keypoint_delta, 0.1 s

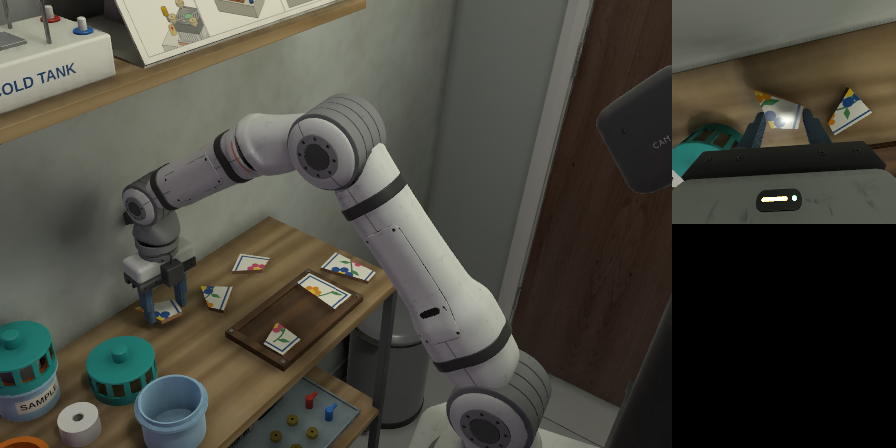R -262 787 891, 0 100 0, 68 0 73, 53. Camera 1643, 3 56 83, 100 -5 0

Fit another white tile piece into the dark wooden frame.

R525493502503500514497499488
